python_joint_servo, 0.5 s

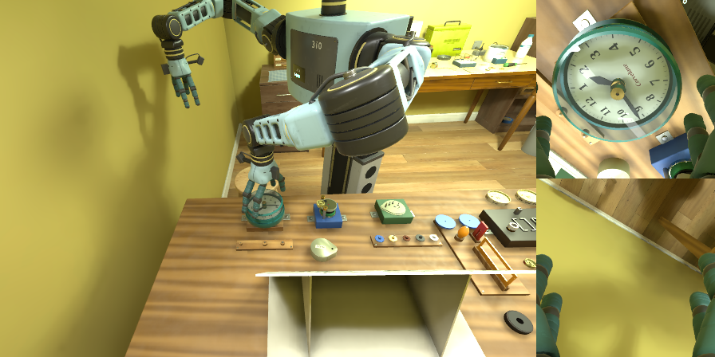R joints -20 111 21 116 108 -81 -58, 404 -349 1117, 0 0 -100, 0 100 0, 112, tips 19 -66 131, 19 66 131, -19 66 131, -19 -66 131. L joints 97 34 -122 124 -101 64 -65, 336 97 938, 0 0 -100, -92 -40 0, 112, tips 20 64 131, 19 -75 126, -19 -73 127, -19 61 133. Torso joints 794. Base. Camera 560 572 1444, -34 -69 -64, -87 49 -6
right.servo_j([-0.348, 1.940, 0.372, 2.030, 1.886, -1.419, -1.005])
right.gripper.move(0.112)
right.move_thumb(0.019, -0.066, 0.131)
right.move_index(0.019, 0.066, 0.131)
right.move_middle(-0.019, 0.066, 0.131)
right.move_ring(-0.019, -0.066, 0.131)
left.servo_j([1.701, 0.587, -2.128, 2.167, -1.767, 1.111, -1.133])
left.gripper.move(0.112)
left.move_thumb(0.020, 0.064, 0.131)
left.move_index(0.019, -0.075, 0.126)
left.move_middle(-0.019, -0.073, 0.127)
left.move_ring(-0.019, 0.061, 0.133)
torso.move(0.794)
base.move(0.000, 0.000, 0.000)

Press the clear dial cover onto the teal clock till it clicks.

right.servo_j([-0.345, 1.944, 0.376, 2.026, 1.892, -1.425, -1.007])
left.servo_j([1.868, 0.647, -2.031, 2.249, -1.557, 1.210, -1.183])
left.move_thumb(0.019, 0.072, 0.128)
left.move_index(0.019, -0.073, 0.127)
left.move_ring(-0.019, 0.072, 0.128)
torso.move(0.791)
